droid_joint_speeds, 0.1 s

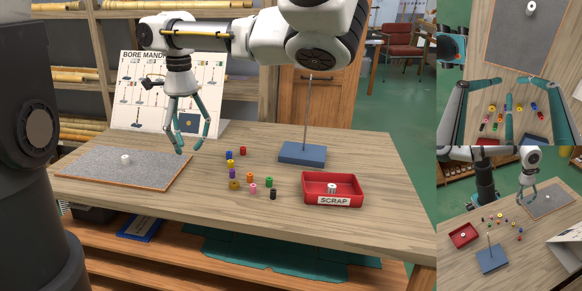R joints 44 25 -72 96 49 -91 88, 516 -60 849, -1 0 -100, 92 -40 -1, 39, tips 0 -26 199, 23 13 199, -22 13 199. Torso joints 527. Camera -212 -249 1210, 89 12 -43, 13 -99 -2

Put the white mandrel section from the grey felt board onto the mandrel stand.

[0.15, -0.69, -0.15, -0.68, -0.05, 0.09, 0.00, 0.78, 0.000, 0.000, 0.000, 0.000, 0.000, 0.000, 0.000, 0.000, 0.000, 0.006]
